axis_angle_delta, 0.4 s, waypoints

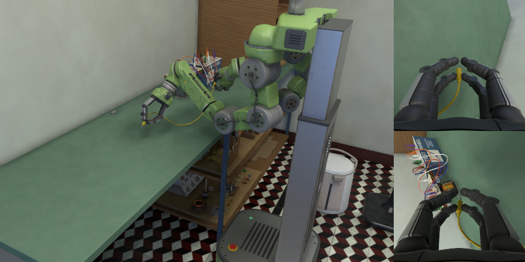R 402 -175 156, 61 -55 -57, -40 42 -82, 3, tips 18 -9 146, 18 10 147, -18 10 147, -18 -11 147. L 527 267 101, 26 64 -72, 68 41 61, 3, tips 18 10 147, 18 -9 146, -18 -11 147, -18 11 147. Base. Camera -295 1411 742, 41 -80 -44, -88 -47 3

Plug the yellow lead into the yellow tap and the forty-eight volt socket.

right position: 0.0 0.2 0.0; gripper: 0.3; thumb: 0.0 0.1 0.0; index: 0.0 0.0 0.0; middle: 0.0 -2.8 -1.7; ring: 0.0 2.9 -1.5
left position: 0.0 0.2 -0.1; gripper: 0.2; thumb: 0.0 0.0 0.0; index: 0.0 0.0 0.0; middle: 0.0 2.1 -0.9; ring: 0.0 -1.7 -0.8
base: 0.0 -0.7 0.0
